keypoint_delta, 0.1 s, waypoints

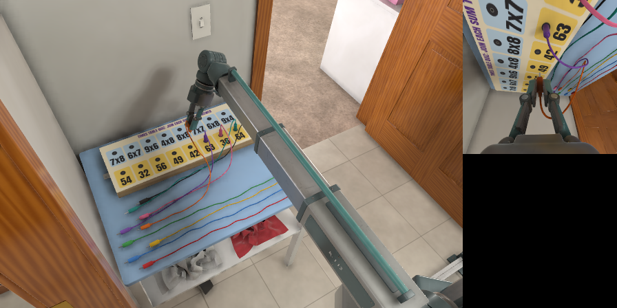R -120 877 841, -32 88 -35, 73 0 -68, 12. Base. Camera 1030, 2 78 63, 100 -2 0

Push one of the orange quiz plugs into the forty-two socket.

R501574510495487475479487491 B500500500
